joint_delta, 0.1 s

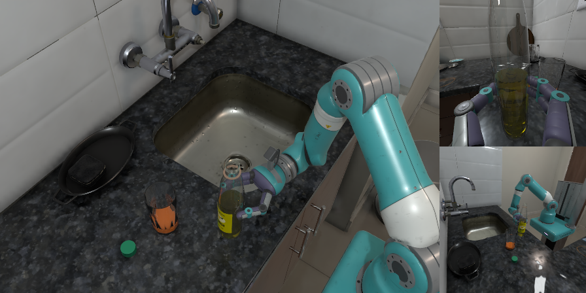R joints 29 46 123 39 113 -116, 399 65 971, 26 97 0, 97 -26 -1, 42, tips 0 -29 122, 10 28 123, -10 28 123. Torso joints 529. Camera 157 436 1685, 38 -52 -77, -81 -59 -1

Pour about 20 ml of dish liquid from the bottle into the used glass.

R501459509495512524485t500523493i500482495m500482496
